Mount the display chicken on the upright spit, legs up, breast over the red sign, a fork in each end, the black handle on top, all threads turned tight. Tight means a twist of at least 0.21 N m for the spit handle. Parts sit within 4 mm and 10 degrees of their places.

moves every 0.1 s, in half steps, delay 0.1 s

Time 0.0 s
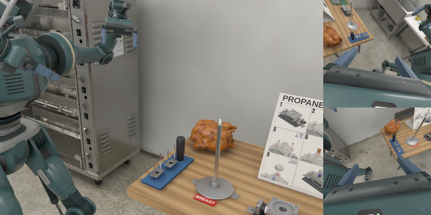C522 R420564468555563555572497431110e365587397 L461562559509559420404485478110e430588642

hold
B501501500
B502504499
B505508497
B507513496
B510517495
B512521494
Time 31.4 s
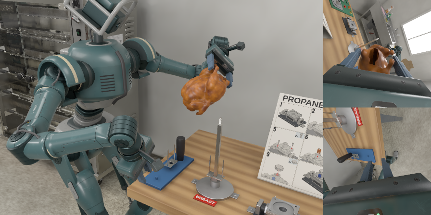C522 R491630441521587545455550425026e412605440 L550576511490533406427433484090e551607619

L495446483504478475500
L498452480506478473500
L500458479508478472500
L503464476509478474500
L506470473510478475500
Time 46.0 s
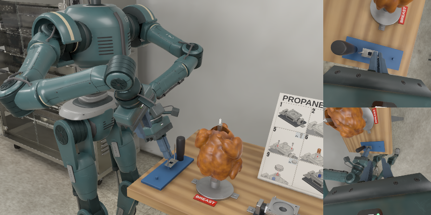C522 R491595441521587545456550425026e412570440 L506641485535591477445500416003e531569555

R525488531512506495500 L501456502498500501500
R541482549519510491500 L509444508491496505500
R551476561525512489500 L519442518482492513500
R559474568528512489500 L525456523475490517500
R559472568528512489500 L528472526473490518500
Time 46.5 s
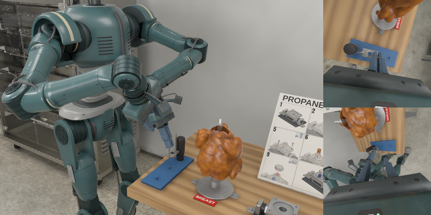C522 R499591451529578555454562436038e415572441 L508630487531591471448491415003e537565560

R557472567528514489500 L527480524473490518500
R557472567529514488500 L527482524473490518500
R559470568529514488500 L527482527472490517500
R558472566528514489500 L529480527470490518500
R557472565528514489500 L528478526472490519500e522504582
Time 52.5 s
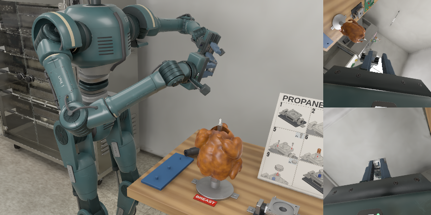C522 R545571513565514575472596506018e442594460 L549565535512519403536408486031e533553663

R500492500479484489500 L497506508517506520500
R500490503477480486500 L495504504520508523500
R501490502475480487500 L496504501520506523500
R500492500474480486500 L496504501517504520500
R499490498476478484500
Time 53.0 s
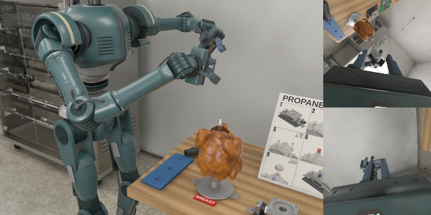C522 R545568513555523580483597484018e448589459 L550567537502537407551419469055e534552662

R499490498476480484500 L500500500503502503500
R500492497474480486500 L500500500
R502494496475480487500
R500494494475480487500
R499494490474480486500
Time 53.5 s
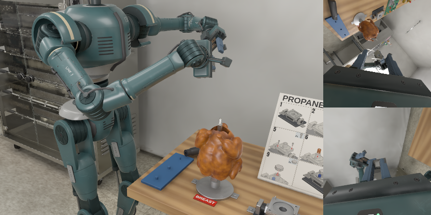C522 R545566513542536583503591459018e455580459 L549567537499541409554423465055e535552661

R499494487474480486500
R499496487476480484500
R501498486477480486500
R501498483475480487500
R500498479474480486500
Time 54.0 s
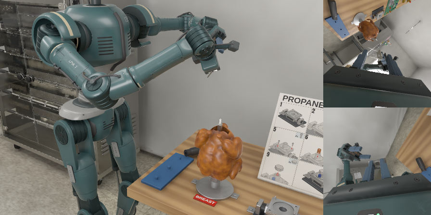C522 R545565509533551580524577441018e461571459 L549567537499541409554423465055e535552661

R500498476474480486500
R500500473474480486500
R501502470476480484500
R501504467476480484500
R501504462474480486500
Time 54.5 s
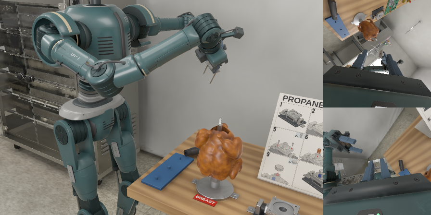C522 R545565502526565571547556431018e464563459 L549567537499541409554423465055e535552661

R501504459475480487500
R500506455475480487500
R501510449474480486500
R500512442474480486500
R499514435476480484500
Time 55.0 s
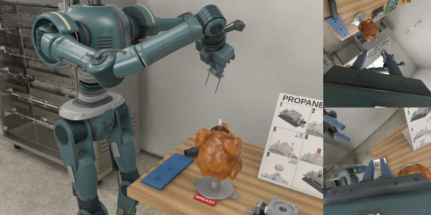C522 R545567490523578558566531432018e465556459 L549567537499541409554423465055e535552661

R500516428476480484500
R501520419475480487500
R500520421478482487500
R499518435482486489500
R499510453488490492500
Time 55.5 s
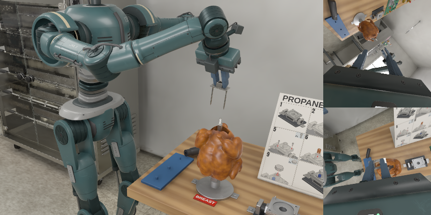C522 R545572470524587544581507442018e463551457 L549567537499541409554423465055e535552661

R501504477
hold
hold
R498500501
hold
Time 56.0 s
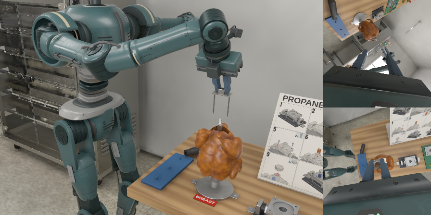C522 R545573463526588540584501445018e463550456 L549567537499541409554423465055e535552661

hold
R502514499497500500500
R502530496
R502538496
R500540497
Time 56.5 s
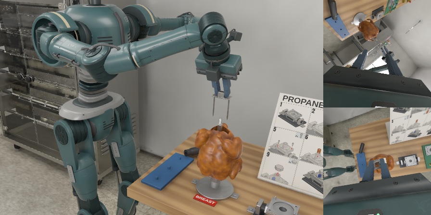C522 R545576463525589539584500445018e462552456 L549567537499541409554423465055e535552661

R500544500
R502544499
R500542497500502500500
R499536498
R498528501
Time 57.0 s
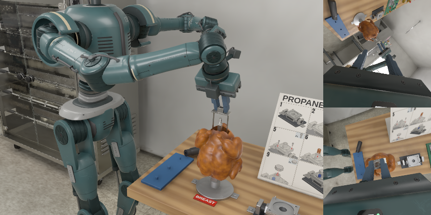C522 R546588462526588539583500445018e460558455 L549567537499541409554423465055e535552661

R501522502
R500520500
R500520500
R500520500
R500520500
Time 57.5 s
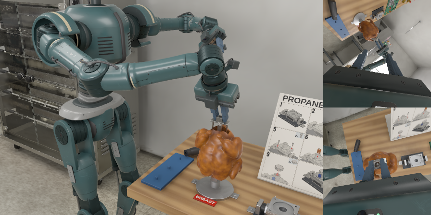C522 R546595462526589539583500445018e459562455 L549567537499541409554423465055e535552661

R500518500
R500516500
R500512500
hold
hold
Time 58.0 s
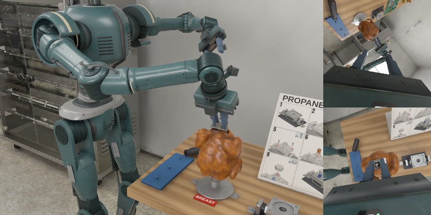C522 R546599462526588539583500445019e459564455 L549567537499541409554423465055e535552661

hold
R500504500500500500516
hold
hold
hold
hold
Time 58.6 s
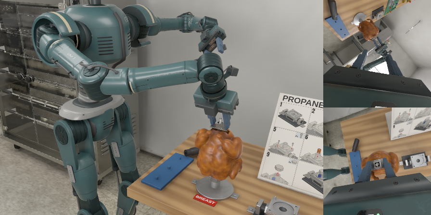C522 R546599462526588539583500445034e459564455 L549567537499541409554423465055e535552661

hold
R496484493
R490464485
R481444472
R470436457
R459456441e477482480
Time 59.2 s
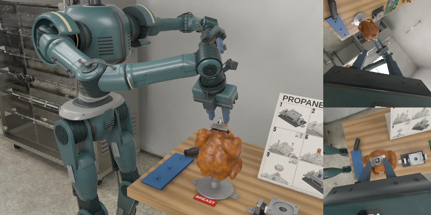C522 R543592459526588539583500445035e457561453 L549567537499541409554423465055e535552661

R453480435e472494480 L500500500
R460494445
R473498463
R487500482
hold
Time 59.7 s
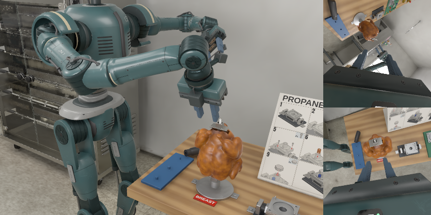C522 R533586445526588539583500445035e451558449 L549567537499541409554423465055e535552661

hold
R500502500
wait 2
B500500496
B500500483
B500500466
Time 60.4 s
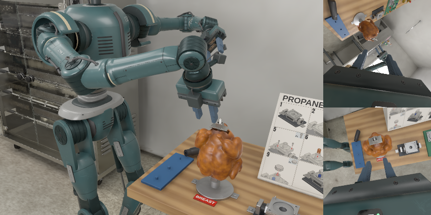C522 R532586444526589538583500444035e450558448 L549567537499541409554423465055e535552660

B500501451
B500501441
B500500436
B500500438
B500501445
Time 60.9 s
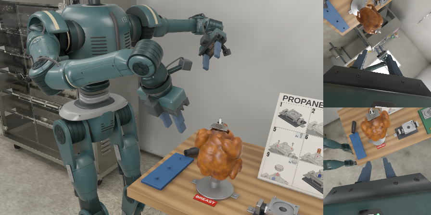C522 R507586428533589533571500430035e428558448 L541567516481541411546423455055e551552640

B500501457
B500500472
hold
hold
hold
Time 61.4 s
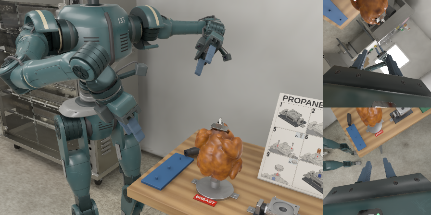C522 R486586419537588528560500420035e411558450 L533567501469541414539423449055e560552623

hold
hold
L500504500
L503520503507500502500
L505542509515500505500
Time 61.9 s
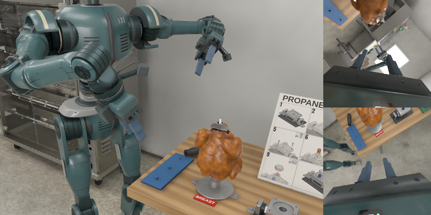C522 R487586419537588528561500421035e411558450 L533567502469541414540423449055e559552624

L508568515522500507500
L510586518529500509500
L510596520533500511500
L510598520533500511500
L510600520533500511500
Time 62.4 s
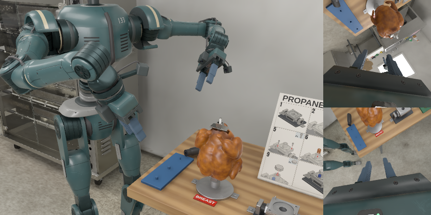C522 R487586419537589528561500421035e411558450 L535586506466557425544440434055e560554622

L511598522533500511500
L510598523533500511500
L510594523532500509500
L511596522533500511500
L511596522533500511500
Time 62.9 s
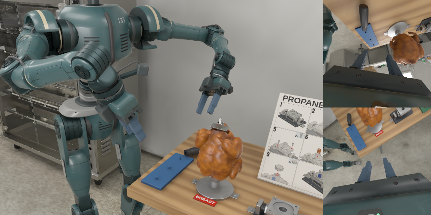C522 R487586419537589528561500421035e411558450 L538613512459574446549468419055e561561616

L508592522532500509500e505524461
L508584522531500508500
L509564516524500506500
L505544512515500505500
L502522506
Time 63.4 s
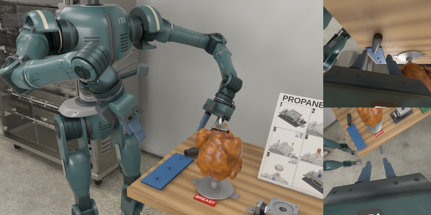C522 R487586419537589528561500421035e411558450 L541637517452582469550496414055e562568606

L501506502503500500500
hold
hold
L493514495499498498500
L486528491
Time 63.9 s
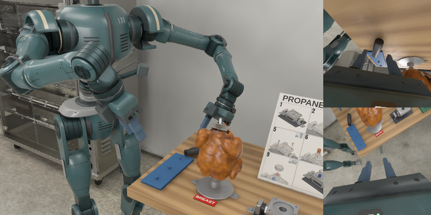C522 R487586419537588528561500421035e411558450 L541640518451582472550500414055e562569604

L484532488
L485530489
L486526491
L486522493
L486522493
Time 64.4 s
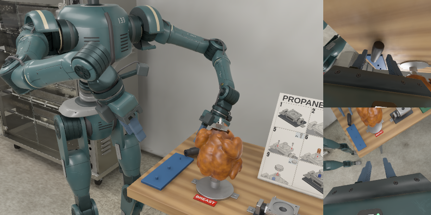C522 R487586419537589528561500421035e411558450 L537647515451582471551500414055e561574601

L488522492
L489520491
L489518494
L492512497
hold
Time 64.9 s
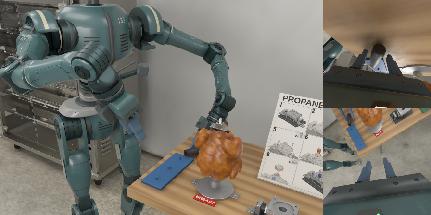C522 R487586419537589528561500421035e411558450 L534653513451582471551500414055e561577598

hold
L501500502500500500460
L501500502500500500460
L500500500500500500460
L500500500500500500460
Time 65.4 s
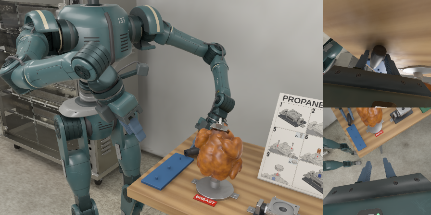C522 R487586419537588528561500421035e411558450 L533654513451582471551500414040e560577598

hold
hold
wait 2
L500478500
L500456497
L502432493499504493500
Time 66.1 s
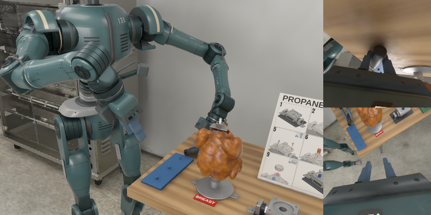C522 R487586419537589528561500421035e411558450 L533652513451582471551500414031e561576598

L502420487495510486500
L505426482494514478500
L506442479496518474500
L506454476496518471500
L506462476493518471500
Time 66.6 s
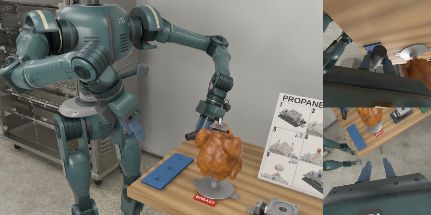C522 R487586419537589528561500421035e411558450 L535634509462588472541489409031e563569598

L507464478493518471500
L507464478496518471500
L507462475496518471500
L507462475493520471500
L506464476493520471500
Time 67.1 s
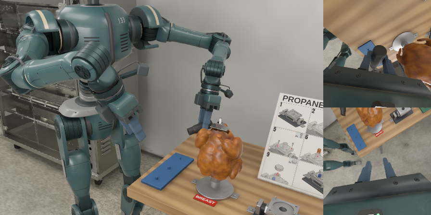C522 R487586419537589528561500421035e411558450 L536623503483595472520475405031e565565591

L506464476493518471500
L507462475495518470500e503476473
L507462475496518471500
L507460475493518471500
L506462476493518471500
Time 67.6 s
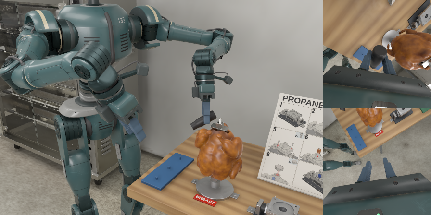C522 R487586419537589528561500421035e411558450 L538613496505594467494468406031e565560584

L507462478496518471500
L507460475495518470500
L506460473493518471500
L504460475495518473500
L506460476496518471500
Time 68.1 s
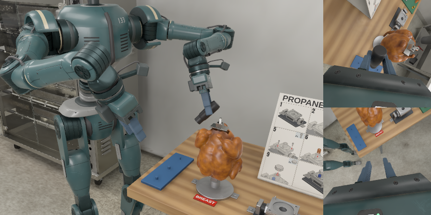C522 R487586419537589528561500421035e411558450 L540602489524588459468467411031e565555577

L506460476495518470500
L504460475493520471500
L504458475493520471500
L504458475495518470500
L504458475495518470500
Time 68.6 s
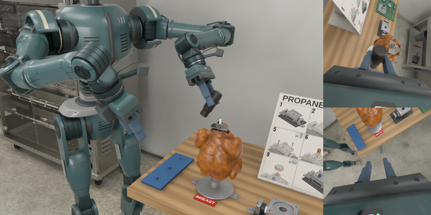C522 R487586419537589528561500421035e411558450 L542591483539576449445475421031e564551572

L505458472493518471500e498476491
L505460472493518471500
L504458468495518470500
L503460460496518471500
L505464445496518474500
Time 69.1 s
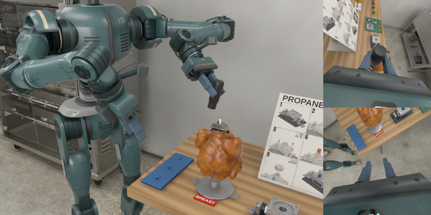C522 R487586419537589528561500421035e411558450 L543580475549560437427489433031e563546568

L506472434494516478500
L505484439495510486500
L503496455
L502500475499500498500
hold
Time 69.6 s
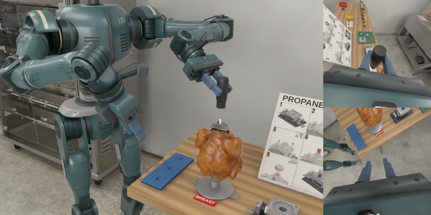C522 R487586419537589528561500421035e411558450 L544574459551550429419500442031e560544560

hold
hold
hold
hold
L500512500
L500526503498500501500
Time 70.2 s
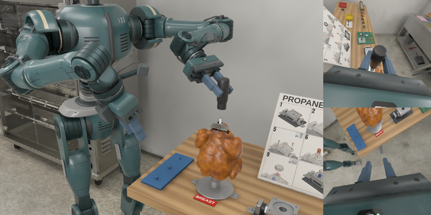C522 R487586419537588528561500421035e411558450 L544574458551549429419500442031e559544559

L500530503497500503500e504510507
L503528503497500503500
L501520502
L500516500
L500516500
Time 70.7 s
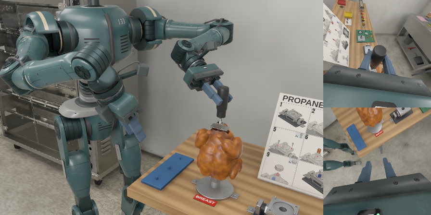C522 R487586419537588528561500421035e411558450 L544581459550549428419498442031e560547560

L500514500
L500514500
L500512500
L500508500
hold
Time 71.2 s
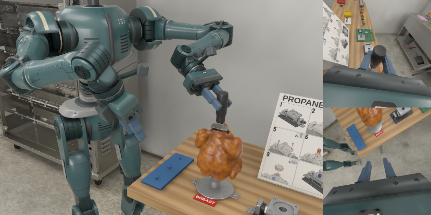C522 R487586419537588528561500421035e411558450 L544584459550549428419498442031e560549560

hold
L500506500498500501519
hold
hold
L500498500500500500500
L500498500
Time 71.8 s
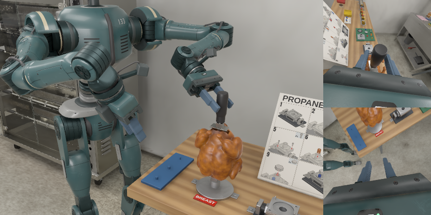C522 R487586419537589528561500421035e411558450 L544585459550549428419497442050e560550560

hold
L500502500505500503500
L500504500516500512500
L498506501524498519500
L498506501527498522500
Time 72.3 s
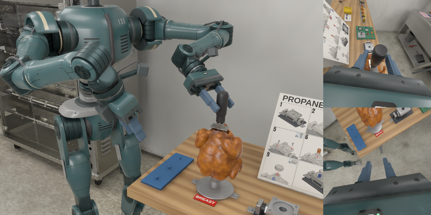C522 R487586419537589528561500421035e411558450 L544585459548555431419497442050e559549559

L500506503528498523500
L498504504530498522500
L497504503530500522500
L497504503530500522500e487482479
L497504503530498522500
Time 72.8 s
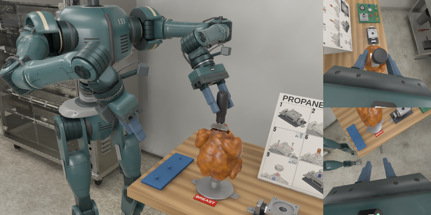C522 R487586419537589528561500421035e411558450 L544587460535580451420498440050e557545555

L497504505528498520500
L497502505527498522500
L497502505528498523500
L495502504530500522500
L495502504528500520500
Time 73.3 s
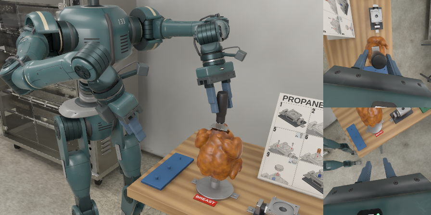C522 R487586419537589528561500421035e411558450 L543588461517595476421499438050e552542547

L495500504526498520500
L497500505524498519500
L497500503519500513500
L498500501508500506500
hold
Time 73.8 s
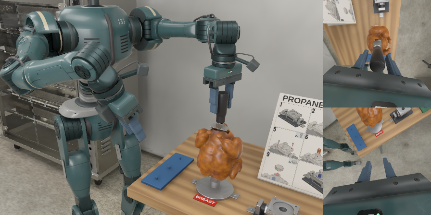C522 R487586419537589528561500421035e411558450 L543588461501600500422500438050e543542537

hold
hold
L503500497
L505502496499500498460
L503502497499500498460
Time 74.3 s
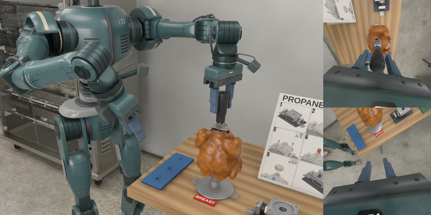C522 R487586419537588528561500421035e411558450 L543588462500600500422500438050e543542536

L502500499502500499460
L500500500500500500460
L500500500500500500500
hold
hold
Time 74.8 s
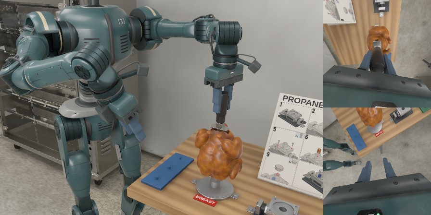C522 R487586419537588528561500421035e411558450 L543588461500600500422500438032e543542536

hold
L500502500
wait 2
L500502500500544500500
L500502500500588500500
L500502500501602502500
L500502500503606500500
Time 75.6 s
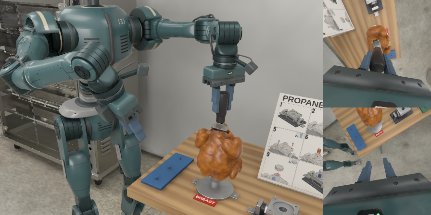C522 R487586419537588528561500421035e411558450 L543588461501600500406500466032e543542536

L500502500503608500500
L500502500503604500500
L500502500503606500500
L500502500503606500500
L500502500503606500500
